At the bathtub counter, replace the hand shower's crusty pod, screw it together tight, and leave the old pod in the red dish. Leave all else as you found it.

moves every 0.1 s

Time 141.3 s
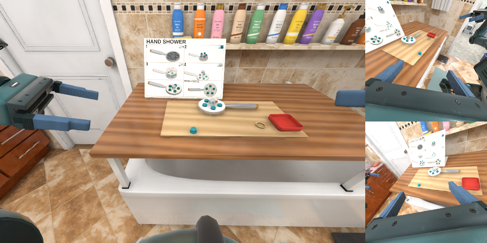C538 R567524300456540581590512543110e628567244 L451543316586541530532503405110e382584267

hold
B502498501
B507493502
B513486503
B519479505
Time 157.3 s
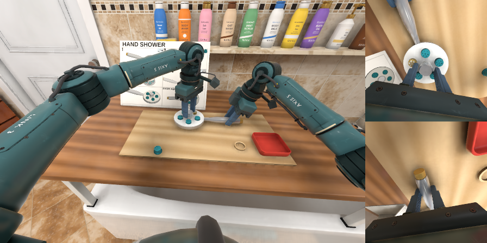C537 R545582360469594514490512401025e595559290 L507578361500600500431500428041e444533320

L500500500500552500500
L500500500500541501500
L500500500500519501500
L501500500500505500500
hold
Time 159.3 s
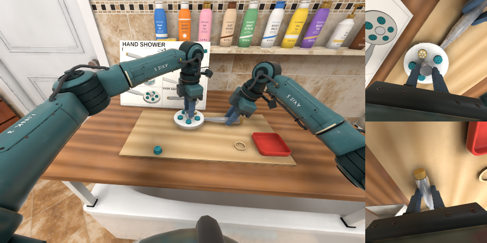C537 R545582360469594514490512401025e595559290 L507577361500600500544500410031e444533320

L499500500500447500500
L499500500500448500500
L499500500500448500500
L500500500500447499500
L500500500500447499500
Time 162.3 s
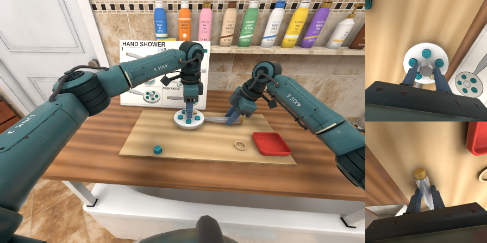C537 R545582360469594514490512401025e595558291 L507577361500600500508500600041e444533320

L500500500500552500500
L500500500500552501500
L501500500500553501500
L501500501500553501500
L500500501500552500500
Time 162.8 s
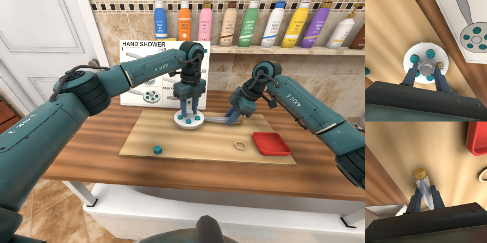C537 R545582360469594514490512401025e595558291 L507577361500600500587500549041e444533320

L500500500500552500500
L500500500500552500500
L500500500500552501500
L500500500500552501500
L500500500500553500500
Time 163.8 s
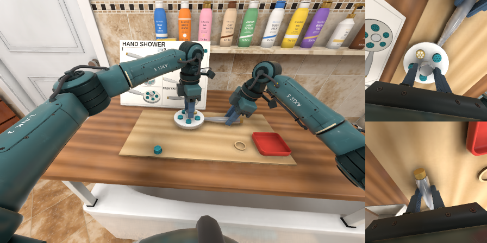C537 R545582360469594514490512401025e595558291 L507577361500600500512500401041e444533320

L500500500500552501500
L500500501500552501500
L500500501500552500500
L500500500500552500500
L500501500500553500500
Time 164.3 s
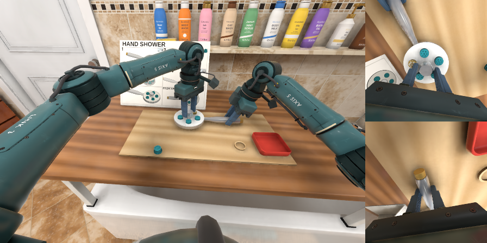C537 R545582360469594514490512401025e595558291 L507577361500600500424500435041e444533320

L500501500500553500500
L500500500500540500500
L500500500500519500500
hold
hold
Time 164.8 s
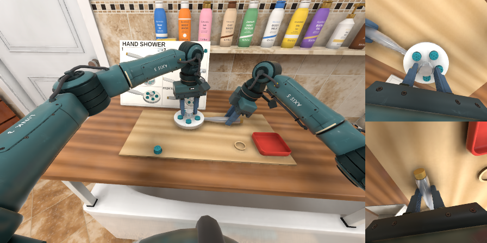C537 R545582360469594514490512401025e595558291 L507577361500600500403500476041e444533320

L500500500500500500460
hold
hold
hold
L500500500500488501500
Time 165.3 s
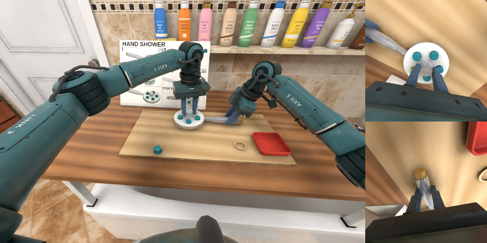C537 R545582360469594514491512401025e595558291 L507577361501600500403500475031e444533320

L500500500500467500500
L500500500500453500500
L500500500500449500500
L500500500500448500500
L500500500500448499500
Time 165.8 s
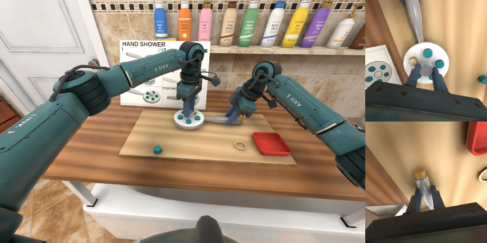C537 R545582360469594514491512401025e595558291 L507577361500600500458500409031e444533320

L500500500500447499500
L500500500500447499500
L500500500500447499500
L500500500500448499500
L500500500500448500500
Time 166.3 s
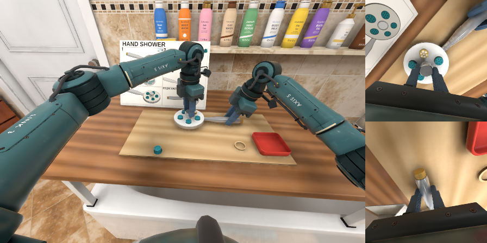C537 R545582360469594514491512401025e595558291 L507577361500600500552500415031e444533320

L500500500500447500500
L500500500500447500500
L500500500500448500500
L500500500500448499500
L500500500500448499500
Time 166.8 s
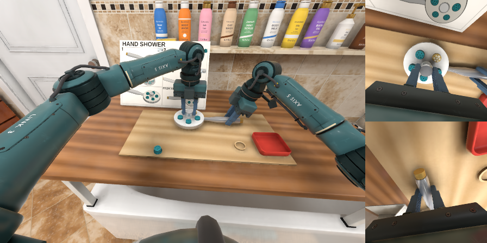C537 R545582360469594514491512401025e595558291 L507577361500600500600500497031e444533320

L500500500500447499500
L500500500500448499500
L500500500500448499500
L500500500500448499500
L500499500500447499500
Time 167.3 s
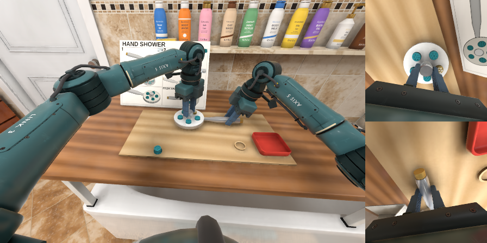C537 R545582360469594514491512401025e595558291 L507577361499600500559501581031e445533320

L500499500500447499500
L500499500500447499500
L499499500501448499500
L499499500501459499500
L500500500501480500500
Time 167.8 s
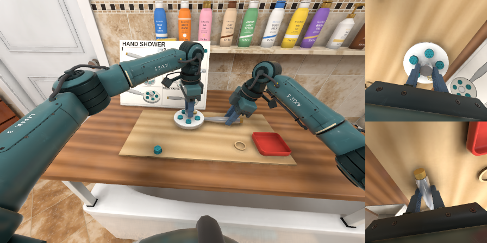C537 R545582360469594514491512401025e595558290 L507577361500600500477500597031e444533320

L500500500500495500500
hold
hold
L499500500500500500510
hold
hold
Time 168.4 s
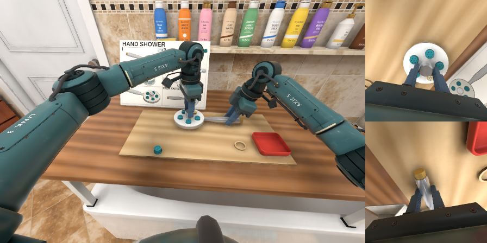C537 R545582360469594514491512401025e595558291 L507577361500600500476500597040e444533320

hold
L501500500501512500500
L501500500501533500500
L500500500500547501500
L500500500500551501500
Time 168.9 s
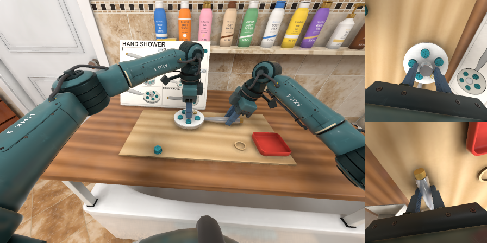C537 R545582360469594514491512401025e595558291 L507577361500600500517500599041e444533320

L500500500500553500500
L500500501500553500500
L500500500500552501500
L501500500500553501500
L500500500500552500500
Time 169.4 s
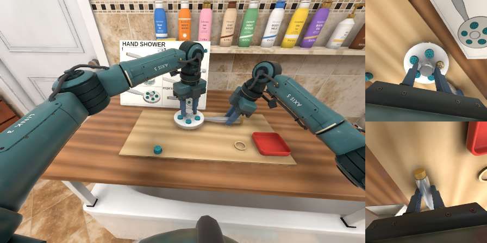C537 R545582360469594514491512401025e595558291 L507577361500600500592500540041e444533320

L500500500500552500500
L500500500500552500500
L501500500500552501500
L500500500500553501500
L500500501500553500500
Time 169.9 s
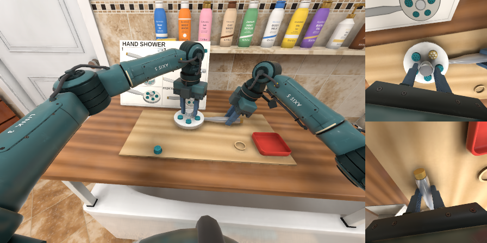C537 R545582360469594514491512401025e595558291 L507577361500600500589500455041e444533320

L500500501500552500500
L500500500500552500500
L500500500500553500500
L500500500500552500500
L500501500500552500500
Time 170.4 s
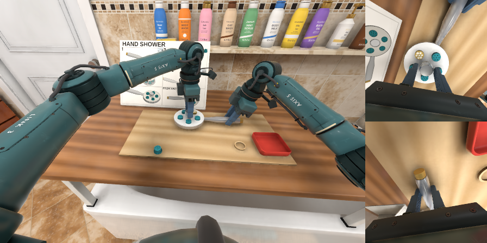C537 R545582360469594514491512401025e595558291 L507577361500600500502500400041e444533320

L500501500500552500500
L500500500500552501500
L500500500501553501500
L500500500500553500500
L500500501500552500500
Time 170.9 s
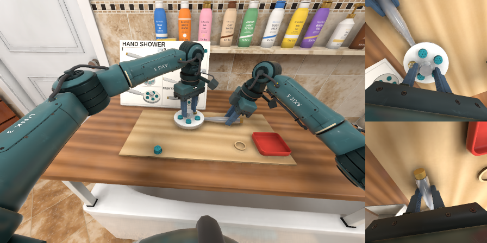C537 R545582360469594514491512401025e595558291 L507577361500600500418500443041e444533320

L500500500500540500500
L500500500500519500500
L500500500500505500500
hold
L500500500500500501460
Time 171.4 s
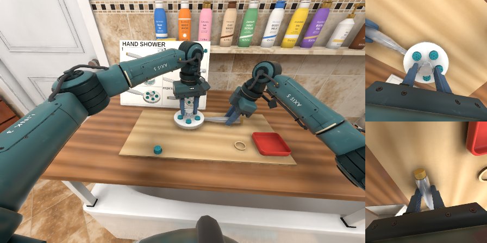C537 R545582360469594514491512401025e595558291 L507577361501600500403501476041e444533320

L500500500
hold
hold
L500500500500488500500
L500500500500467499500
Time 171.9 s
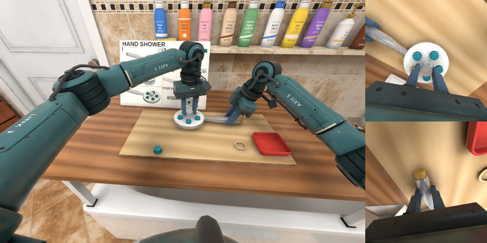C537 R545582360469594514491512401025e595558291 L507577361500600500405500470031e444533320

L500500500500453499500
L500500500500449499500
L500500500500448499500
L500500500500448499500
L500500500500448499500
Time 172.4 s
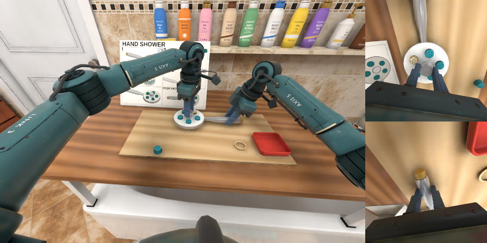C537 R545582360469594514491512401025e595558291 L507577361500600500459500409031e444533320

L500500500500447499500
L500500500501447499500
L500500500501447500500
L500500500500448500500
L500500500500448500500
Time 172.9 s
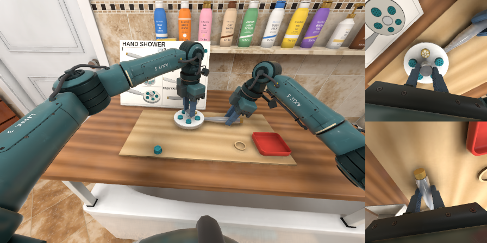C537 R545582360469594514491512401025e595558291 L507577361500600500553500415031e444533320

L500500500500448500500
L500500500500448499500
L500500500500448499500
L500500500500448500500
L500500500500447499500
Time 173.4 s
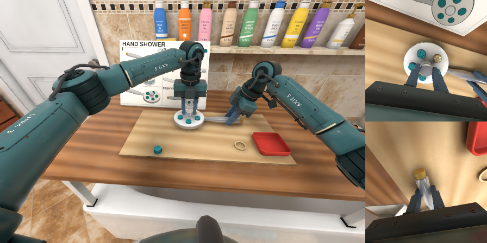C537 R545582360469594514491512401025e595558291 L507577361500600500600500496031e444533320

L500500500500448499500
L500500500500448499500
L500500500500448499500
L500500500500447499500
L500500500500448499500
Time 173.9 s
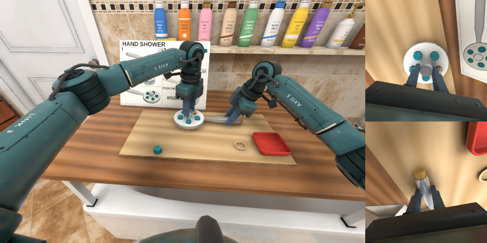C537 R545582360469594514491512401025e595558291 L507577361500600500550500586031e444533320

L500500500500448499500
L500500500500448500500e500504500
L500500500500459500500
L500500500500480500500
hold
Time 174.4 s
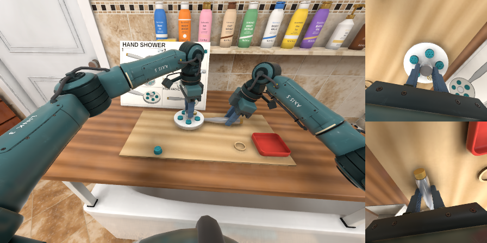C537 R545583360469594514491512401025e595559290 L507578361500600500477500597031e444534320

hold
L500496500
L500493500
L500492500
L500492500
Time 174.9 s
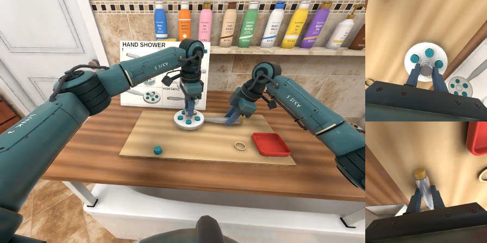C537 R545583360469594514491512401025e595559290 L507575361500600500477500597031e444533320

hold
hold
hold
hold
L496500498500501500500
L490499495500503500500
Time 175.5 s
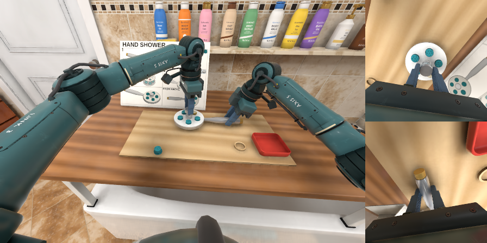C537 R545583360469594514491512401025e595559290 L506574361500600500478500597031e444532320

L480499492500507500500
L473499488499511500500
L466501484499513500500
L463504482500514500500
L467514485500509500500
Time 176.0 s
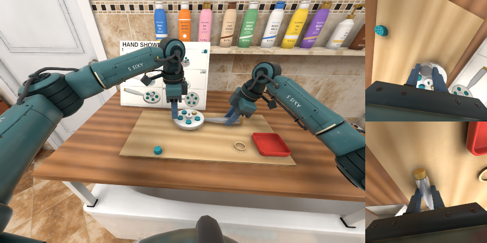C537 R545583360469594514491512401025e595559290 L491574354500600501497499600031e425534318

L474523488
L483524492499501501500
L489519495
L495514498
L499510500
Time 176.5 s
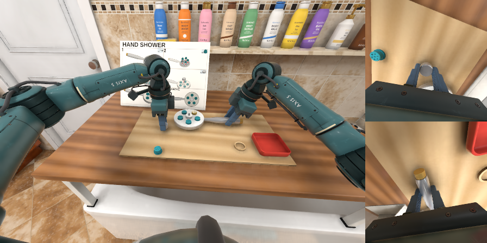C537 R545583360469594514491512401025e595559290 L482585350500600500501500600031e416540315

L500505501
hold
L500500500
hold
L500500500500500500513
hold
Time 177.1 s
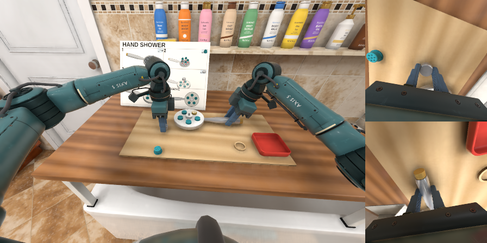C537 R545583360469594514491512401025e595559290 L482586350500600500501500600031e416541315

hold
hold
hold
L500495500
L501487500
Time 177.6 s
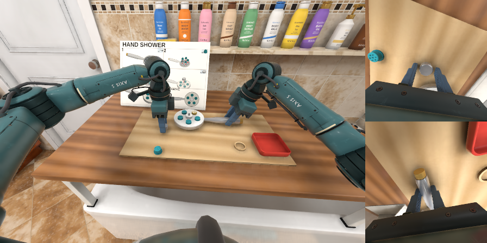C537 R545583360469594514491512401025e595559290 L482584350500600500501500600044e416540315

L502476500
L504469502500501500488
L512474506500505500500e514477503
L521483510500511500500e522479505
L528492515500515500500
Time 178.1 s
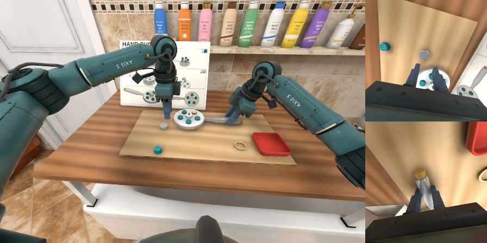C537 R545582360469594514491512401025e595559291 L489572353500600500512500599032e422531317

L532499517500517500500
L533502518500517500500
L531502517501516500500
L524501513501512500500
L516501508501508500500
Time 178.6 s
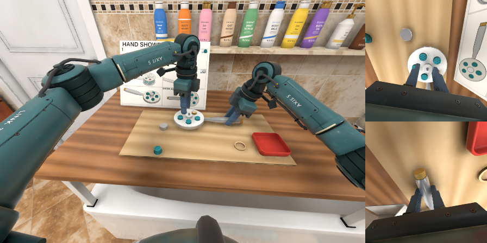C537 R545582360469594514491512401025e595559291 L504573361500600500538500593032e441530320

L507501504
hold
hold
hold
L501505501
L501511501
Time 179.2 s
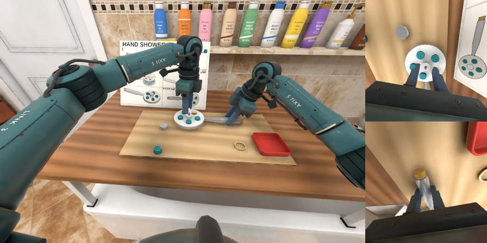C537 R545582360469594514490512401025e595559291 L505574362500600500540500592032e443530320

L501514501499501500500
L501513500
L501512500
L500510500
hold
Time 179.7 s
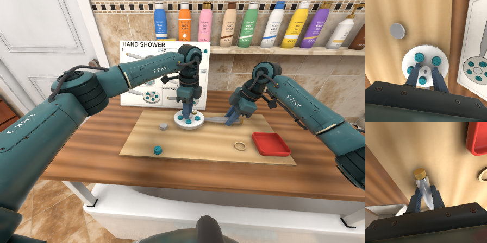C537 R545582360469594514490512401025e595559291 L506580362500600500540500591032e443533320

L499504500
hold
L499504500500500501468
hold
L500503500
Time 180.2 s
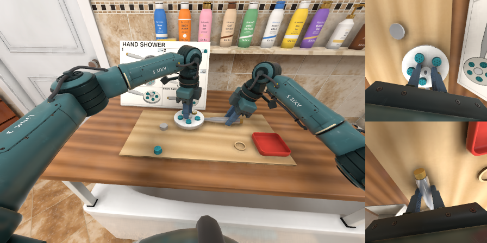C537 R545582360469594514490512401025e595559291 L506580362500600500541500591026e443534320

hold
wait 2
L500497500
L500492500
L500484500
R500501500500501500517 L500478500
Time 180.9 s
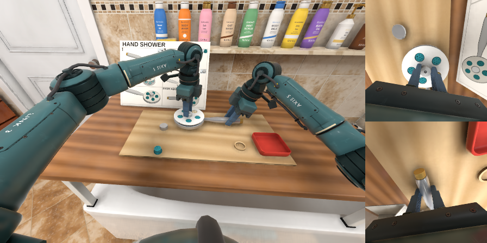C537 R545582360469594514490512401025e595559290 L505577362500600500540500591025e443532320

L497473500
R500500499 L490470499501500499500
R501496498 L474477497503500500500
R504488497 L459488496505500500500
R506476497 L450496496506500501500
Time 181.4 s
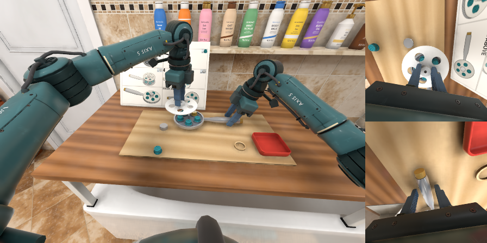C537 R546580359469594515490512401042e596558290 L495565361500600505541496591025e433526318

R507469496500499500514 L447497495506500501500
R503474498501495498500 L447498495506500501500
R497484500502490495500 L447499495506500501500
R491492502503487493500 L447499495506500501500
R491496503504485493500 L447498495506500501500
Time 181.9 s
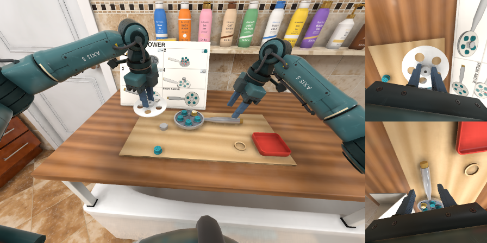C537 R546569359473595514503515401056e594550293 L466564358499598517541485590025e405529309

R489498503505484493500 L446498495506499501500
R488500504505484493500 L447499495506500501500
R486501504504485493500 L451499496506500500500
R486500505504485492500 L456499496505500500500
R487500505505484492500 L468499497504500501500
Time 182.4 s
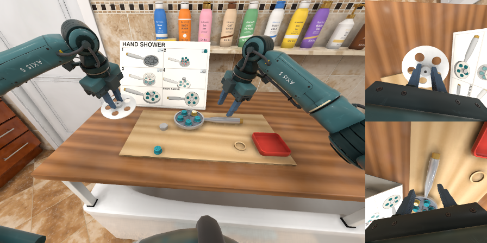C537 R539568361482597515534520408056e588546296 L439563356498596529541475588025e385532293

R487501504505484493500 L480499498
R487500505504484493500 L491500499
R486500505504485493500
R486500505505485493500 L500500500
R486500505505484493500 L501500500501500500500
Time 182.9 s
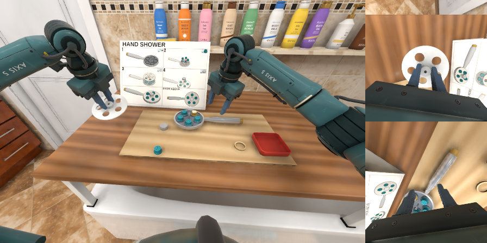C537 R532568364490598519562521425056e581543299 L433563356497595530541473587025e382533290

R486500505504484492500
R486500505504484493500
R486500505505484493500
R487500505505485493500
R486500504504485493500
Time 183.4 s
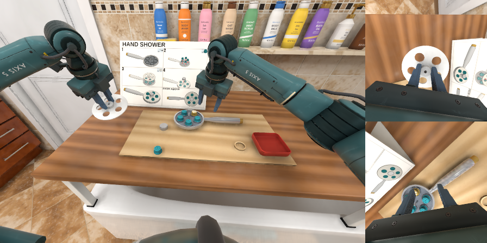C537 R524569366497597525584516448056e574540301 L433563356497595531541473587025e382533289

R486500505504484493500
R486500505505484493500
R486499505505484493500
R485500505505484492500
R486500505504485493500
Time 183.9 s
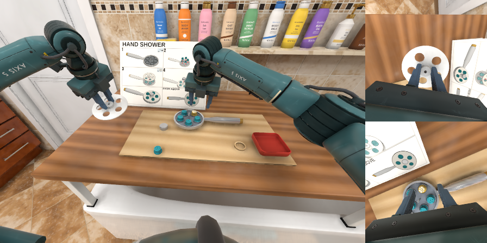C537 R517568369502594533597506477056e568538302 L434563356497595531541473587025e382533289

R488500504503488494500
R492499503503491496500
R495500502502495498500
hold
hold
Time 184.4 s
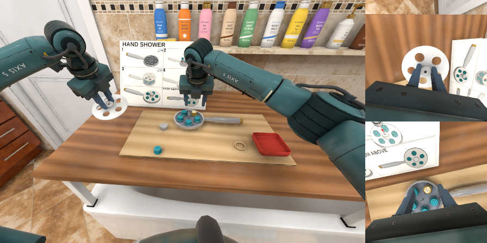C537 R513568371503593537600500491056e565537302 L434563356497595531541473587025e382533289

hold
R500506500500500500476
R500512500
R500516500
R500516499
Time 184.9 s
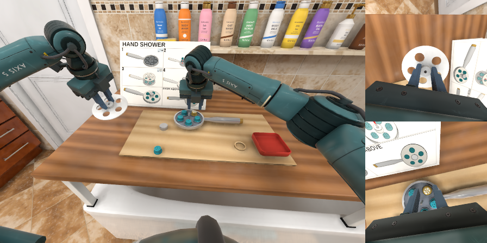C537 R513574371504593537600500491032e566539302 L434563356497595531541473587025e382533289

R499515499
R499512500
R500507500
hold
hold
R500500500500500500468
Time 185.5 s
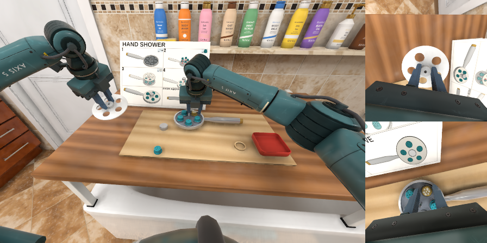C537 R513578370504593537600500491032e567542302 L434563356497595531541473587025e382533289

hold
hold
hold
hold
hold
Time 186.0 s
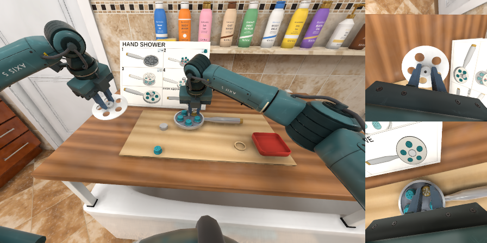C537 R513578371504593537600500491020e567542302 L434563356497595531541473587025e382533289

R500494500
R500488500
R503478498
R508472495500501500500
R522479485500505500500 L500499500
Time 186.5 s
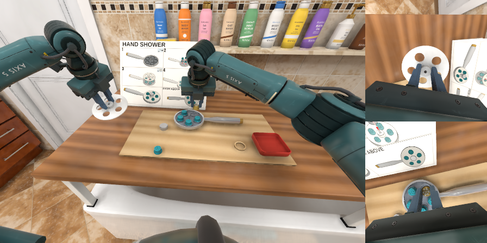C537 R514569369504593537600500491020e568538302 L434563356497595531541473587025e382533289

R536492475500509500500e538506492
R544501471499511500500 Le500496499
R545503470499511500500
R545503469499511500500
R545504469499510500500e544498479
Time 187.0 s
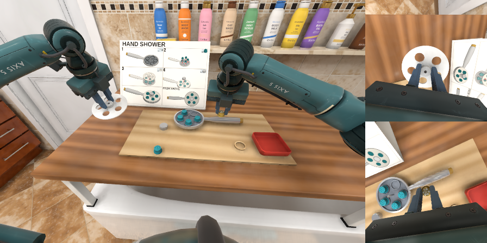C537 R536567355510592537596500473020e590541296 L433562356497595531541473587025e382532289

R545504469499510500500e543492475
R545504469499511500500e541489472 Le500501500
R545504469499511500500e538493470
R544503469499510500500e534498469
R541504471499508500500
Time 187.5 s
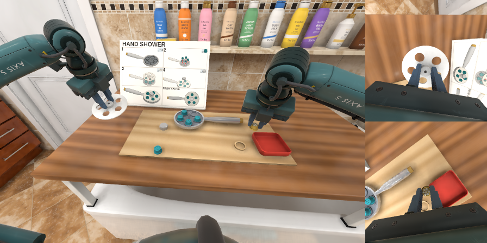C537 R562569336517593534589500454020e612537280 L433562356497595531541473587025e382532289

R536506475499507500500 L500500500
R525506482
R515505489
R507503495
hold
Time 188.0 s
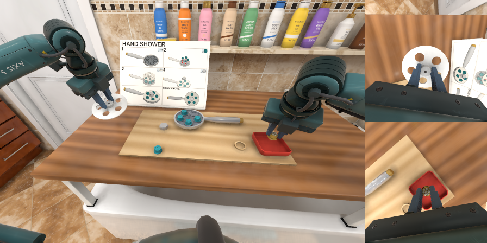C537 R572571329519593532586500450020e621539269 L433562356497595531541473587025e382532289

hold
hold
R500504500
R500509500
R500514500
R500516500
